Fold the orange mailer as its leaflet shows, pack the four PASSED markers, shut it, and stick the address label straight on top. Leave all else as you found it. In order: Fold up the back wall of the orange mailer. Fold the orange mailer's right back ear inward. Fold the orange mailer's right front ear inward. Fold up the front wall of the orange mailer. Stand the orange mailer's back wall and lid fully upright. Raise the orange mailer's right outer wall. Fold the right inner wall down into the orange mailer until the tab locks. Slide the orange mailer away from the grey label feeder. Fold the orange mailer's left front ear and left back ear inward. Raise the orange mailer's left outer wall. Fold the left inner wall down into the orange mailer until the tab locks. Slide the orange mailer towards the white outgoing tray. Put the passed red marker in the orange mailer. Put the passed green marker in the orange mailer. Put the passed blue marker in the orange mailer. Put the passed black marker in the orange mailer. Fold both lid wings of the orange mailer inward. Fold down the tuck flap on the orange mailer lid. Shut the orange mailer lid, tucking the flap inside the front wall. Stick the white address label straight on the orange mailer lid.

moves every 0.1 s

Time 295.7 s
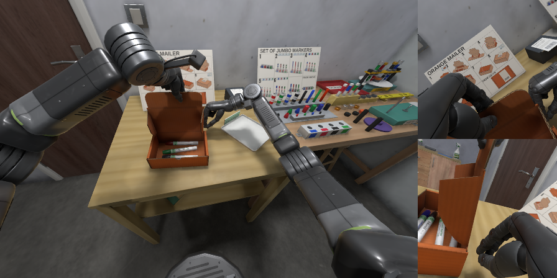C545 R495596368457587476410463523000t515541624i524550625m507550625r490541561l478540555e567584309 L476555356512596527502527404000t516461623i524449626m506450624r490457556l478458551e405547286 E488536

R437514491e468505503 L498500499503500500500
R459508489500501500500 L499501496514499501500
R485502488 L500502492527499503500e482516490
R500499490 L501503487535499503500e480524487
L502503486534500503500e483527488
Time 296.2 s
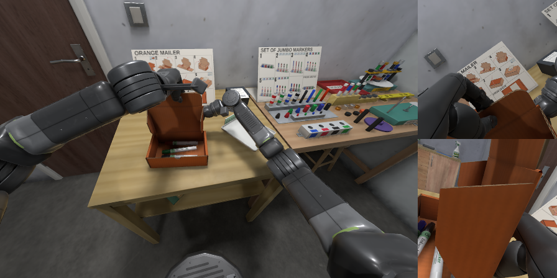C545 R479599363457587476410463524000t515541624i524550625m507550625r490541561l478540555e561586308 L476555354509584554502554416000t516461623i524449626m506450624r490457556l478458551e400552283 E488536

L501502491522501502500
L500501497510500501500
L500498500
hold
hold
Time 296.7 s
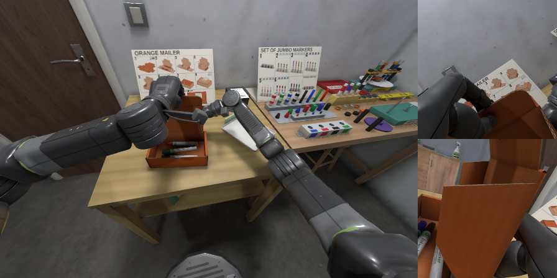C545 R479599363457587476410463524000t515541624i523550625m507550625r490541561l478540555e561586308 L476555353508572569501569428000t516461623i524449626m506450624r490457556l478458551e398558281 E488536

hold
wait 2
L501498499
hold
L500498499t505463479i493522489m498518488
hold
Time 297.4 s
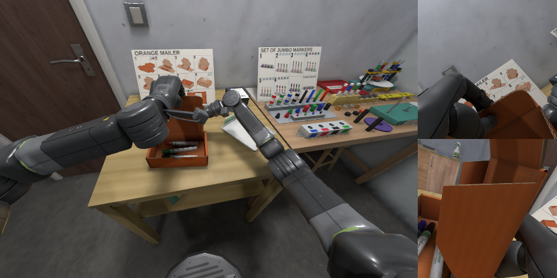C545 R479599363457587476410463524000t515541624i523550625m507550625r490541561l478540555e561586308 L476555353508572569501569428000t516461623i524449626m506450624r490457556l478458551e398557281 E488536

hold
R499499500 L500499506498500500500
R499500502 L499499514495500500500
R499500503 L499499521491500500500
R500500504 L498498524489500499500
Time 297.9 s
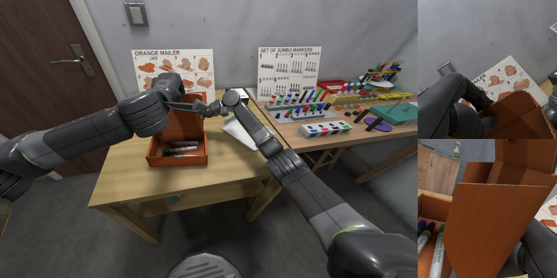C545 R479600364457587476410463524000t515541624i523550625m507550625r490541561l478540555e560586309 L476555358508577564502564423000t515461623i524449626m506450624r490457556l478458551e400556282 E488536

R500500504t501507498i499497499m499497499 L499499523489501499500e509488506
R499501503t502516494i498493497m499493496 L499500520491501499500
Rt503524489i497488495m498489494r500501498l501500498 L499500512495500500500
Rm499489494r500501497l501501498 L499500503m498519487
R500498497l500501498 L500500490506499501500
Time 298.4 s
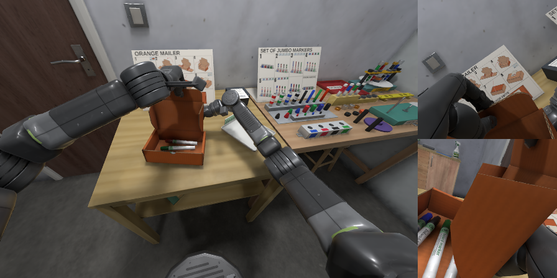C545 R478600366457587476410463524000t515549622i525549625m503545623r490542559l479541554e559585309 L476556365509585552502553415000t515461623i524450625m506449624r490457556l478458551e404552284 E488536

R501497495m502494497r500501498l500501498 L500500479511499501500
R501496493r500501498 L501500473513500501500
R501496493t503516492i495490495 L502501473513500501500
R500497494m501494496l500500499 L502501478511500501500e492509494
R500498496 L502501484508500501500
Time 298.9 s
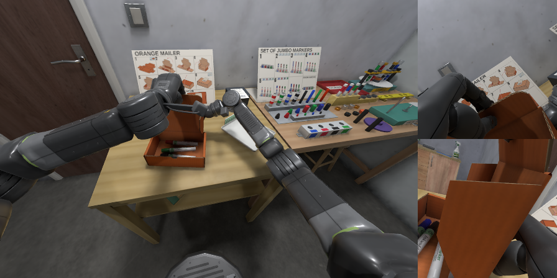C545 R479599364457587476410463524000t515549621i523550625m505545623r490543556l478542551e561586309 L476556355508574567501567426000t515461623i524450626m506450624r490457556l478458551e399557281 E488536

Ri497488495
Ri497487494
Rt502513494i497489495m500495497r499501498l500501499
Rt500504498i498494498m500499500l500501498
Rt499495501i500499500m501503502r500501498
R501499498t499494501i500499500m501504502r500500501l501499501 L501499497501498500500t506463479m498520486
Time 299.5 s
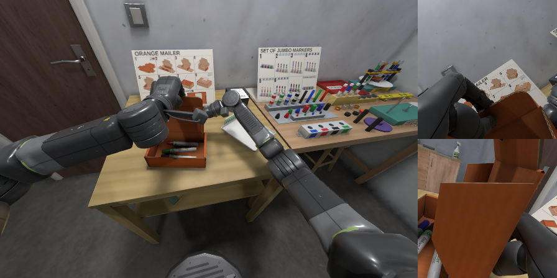C545 R479599363457587476410463524000t516548622i525551626m505545623r490544554l478543549e561586308 L476556354508572569501569428000t515461623i524450626m506450624r490457556l478458551e398558281 E488536

R503499497500501500500i500499500r500499503l501498503 L502499495502494501500
R503499497500500500500m500504502r500498504l501498504 L504499494503490502500
R502498499500495500500r500498503 L505499494503489503500
R500498500500493500500t498496501i499499500m499504502r500499502l500500502 L505499495503491502500
Rt498496500r500500502 L502499497502495501500
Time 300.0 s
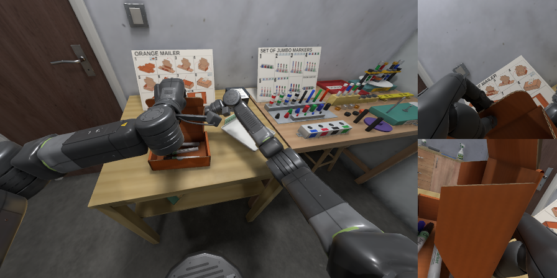C545 R479599363458587474409463520000t516547621i525551626m505546623r490541559l478540554e560585309 L477556351497570572509572431000t515462624i524450626m506450624r490457556l478458551e405558285 E488536

Rt499496500 L500499498501498501500
Rl501500501
Rt499496501m500505502
Ri501500500
Rt499496501m499505503
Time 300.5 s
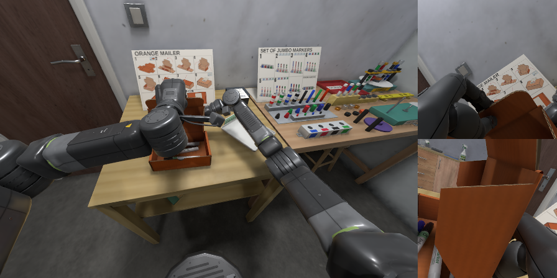C545 R479599363459587473409463519000t516546620i525551626m505546623r490542561l479540555e559585309 L478556351495569572510572431000t515462624i524450626m506450624r490457556l478458551e406558285 E488536

hold
R500499500i500501500
hold
Ri500501500
Rm501500499
Rt501500500m501499499
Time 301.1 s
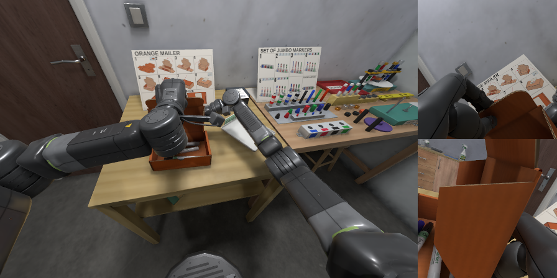C545 R479599363459587473409463519000t514542621i525548625m504550625r490542561l479540555e559585309 L478556351495569572510572431000t515462624i524450626m506450624r490457556l478458551e406558285 E488536

Ri501502501 L500499498502500501500t506465481i493520489m498519486
R500499498 L500503494507501502500t505469485i494518491m498518488
L500509489514503503500t505471487i494517492m498516489e491510494
Rt501504499i499499500m500497499 L501515486520505504500t504473488i495516493
Rt502513495i498494497m500493496 L501520487523506505500t504475489i495516493m498515490
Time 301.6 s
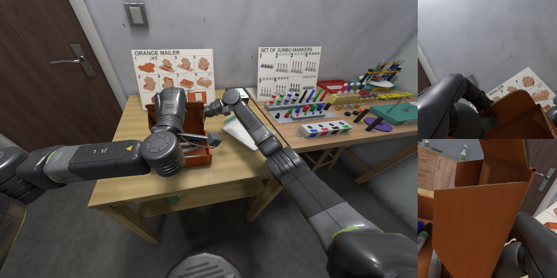C545 R479599363459587474409463519000t515543621i525550626m504549625r490542561l479540555e559585310 L478558348497553585504585447000t516461624i523449626m507450624r490457556l478458551e403561284 E488536

Rt502515494i498493497m500492495r500501497l500500498 L500527491525507507500t503476490i495516493
Rt501505498i499498499m501497498 L499531495525507509500t503478491m498515491e488525485
Rt500498501i500502501m501501501l500501498 L499526498517505507500t503479491e492516490
L500515499i496515493m498514492
Rt500499500r500499501l500500501
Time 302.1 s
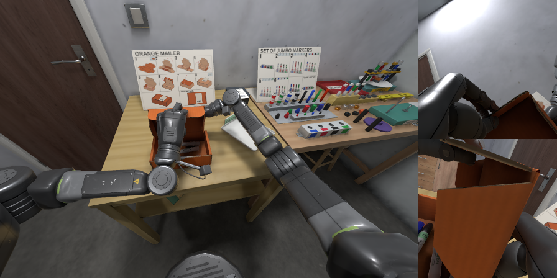C545 R479599363459587474409463519000t515543622i525550626m505549625r490543558l478541552e559585310 L478564346500525597494597475000t518463624i528450626m507450623r490457556l478458551e398570279 E488536

Lt501477490m498513492
Rr500499502 Lt500477490
Rl501499501 L501506501497501501500t499488496i495507497m498507496
L502503500496502503500t500501500i500501500m500501500
L501500498495504504500i501500500m500499500
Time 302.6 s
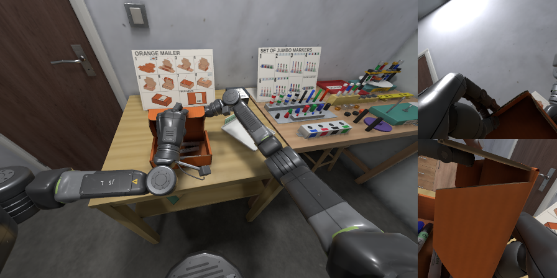C545 R479599363459587473409463519000t515543621i525550626m505549625r490541560l479540554e559585310 L478565346501526596491596474001t518464624i529447626m507448624r490457556l478458551e398570278 E488536

L501497497496504504500t500502500i501500500m501499500
Rm500499499 L500493497498503504500t500502500i500497501m500498500
Rt499500501i500499500 L500488500501502503500t500503500i500496500m500497500
Rm501499499 L500486502503501501500t499507500i499488499m500491501r500500503l500501503
Ri499499500 L500488504503500501500t498512500i495481495m500486501r500501504
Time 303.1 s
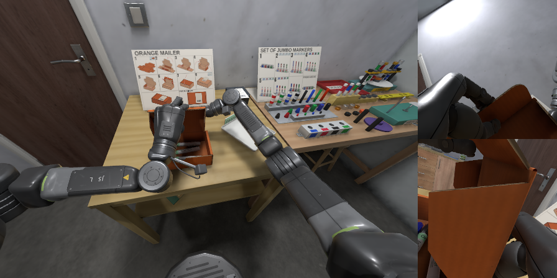C545 R479599363459587473409463519000t515543622i525550626m506550625r490541560l479540554e559585309 L478560345504526596486596474014t518470624i528440627m507441624r490458558l478459552e395566277 E488536

L500490504503500501500t498516500i495475495m499482501r500503504l501502506e501493502
L499490505t498514500i496482498m499485501r500502505e500492502
L500492498503500500500t499507500i499495502r500501505l500500503e500496501
Ri500499500 L501496487t499501500i500502502m500496500r500499503l500500502e500502499
L503498477503500500500i500504501r500500502e500504498
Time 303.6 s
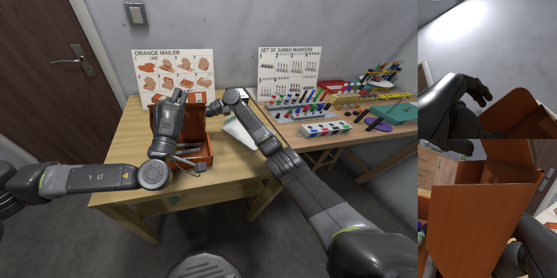C545 R479599363459587474409463519000t515543622i524550626m506550625r490541560l479540554e560585309 L478557344503523597486597478046t515484625i524422625m507424625r490460564l478460558e395564278 E488536

L504499474503500500500r500500502l501500501e500506499
L505491478505500500500l501500501e503503501
L506476486508499498500e506497505
L508462491511499497500e509491508
Rt500500499 L509458493512500497500e510489509
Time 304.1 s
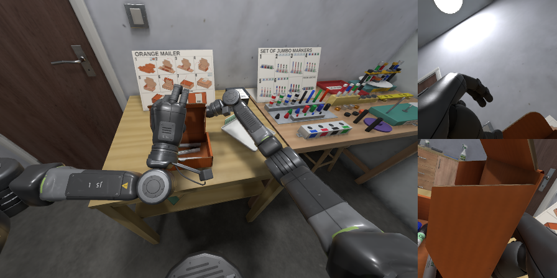C545 R479600363459587474409463519000t515543622i525550626m506550625r490541560l479540554e559585309 L481547336503510599488599490045t515484625i523423625m507423625r490460566l479461559e397564279 E488536

Ri499498499 L506466501510500498500e507490507
Rm499499500 L500480515e503492504
L496492527e501495502
R500499499 L494496531e500496501
Rm500499499 L496497524e501497501
